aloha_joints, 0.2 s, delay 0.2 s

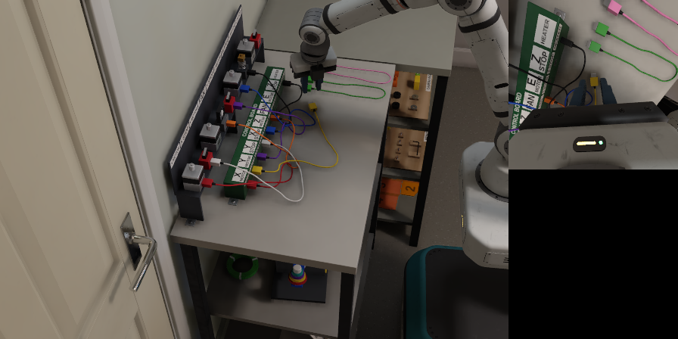R joints 16 23 102 -11 49 58, 573 -178 70, 6 -16 -98, -93 -38 0, 27. Torso joints 400. Base. Camera 438 1260 1314, 14 -66 -73, -99 -15 -6
[0.277, 0.409, 1.774, -0.185, 0.862, 1.018, 0.24, 0.400, 0.000, 0.000, 0.000]

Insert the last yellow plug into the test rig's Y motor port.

[0.270, 0.411, 1.790, -0.190, 0.846, 1.040, 0.24, 0.400, 0.000, 0.000, 0.000]
